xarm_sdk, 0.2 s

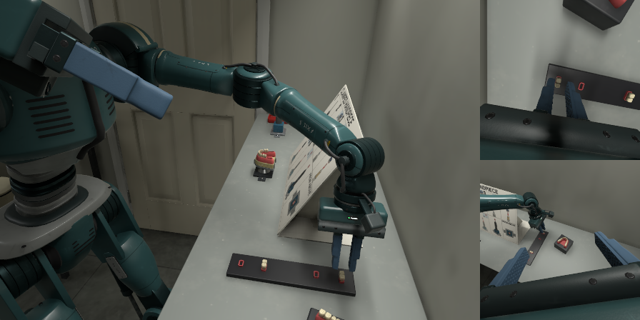R 412 -164 420, 71 43 -56, 62 -75 21, 110. L 610 83 58, 3 -14 -99, -98 -18 0, 19. Base. Camera 603 -406 504, -34 82 -45, 93 38 -1
right.set_servo_cartesian([412.3, -164.1, 420.5, 159.4, -53.2, 56.4])
right.set_gripper_position(850)
left.set_servo_cartesian([610.2, 82.9, 57.9, -179.8, -8.2, -79.7])
left.set_gripper_position(148)
base.move(0.0, 0.0, 0.0)

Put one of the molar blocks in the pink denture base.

right.set_servo_cartesian([412.2, -164.3, 420.4, 159.4, -53.3, 56.4])
left.set_servo_cartesian([610.7, 83.1, 55.9, -179.6, -8.2, -79.6])
base.move(0.2, 0.0, 0.0)
